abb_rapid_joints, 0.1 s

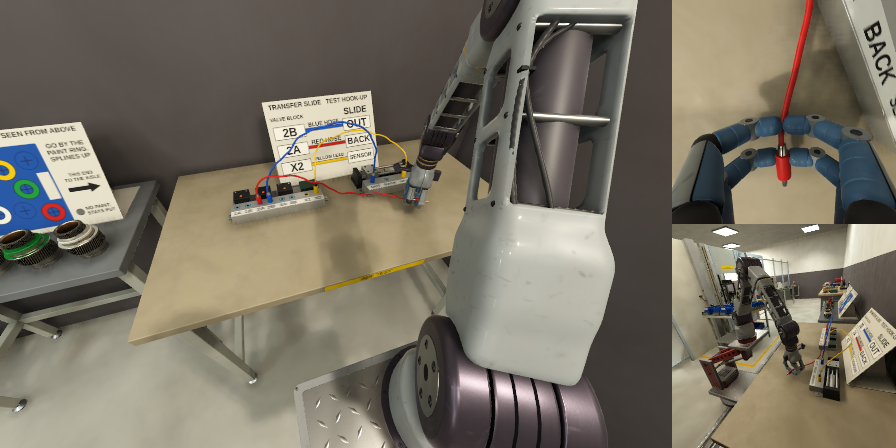R joints 29 39 103 5 38 -4, 779 -260 26, 4 5 -100, 87 -50 1, 0, tips 18 -8 128, 18 7 129, -18 11 127, -18 -14 128. Torso joints 420. Base. Head -17 46. Camera 285 166 532, 67 -21 -72, -30 -95 0
MoveAbsJ [28.9,38.7,102.7,5.5,38.1,-3.5], vmax, fine, tool0;
g_MoveTo 0.0;
Set_thumb [18.1,-8.4,128.4];
Set_index [18.4,6.7,128.7];
Set_middle [-18.4,10.8,127.3];
Set_ring [-18.4,-13.7,128.3];
Set_torso [419.9];
Set_base [0.0,0.0,0.0];
Set_head [-17.3,45.8];

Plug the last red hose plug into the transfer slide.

MoveAbsJ [32.3,37.1,102.1,17.4,41.7,-11.2], vmax, fine, tool0;
g_MoveTo 0.3;
Set_thumb [18.3,11.0,113.1];
Set_index [18.4,-24.3,102.7];
Set_middle [-18.4,-17.8,105.6];
Set_ring [-18.4,17.1,104.4];
Set_base [0.0,0.2,0.0];
Set_head [-17.4,45.8];
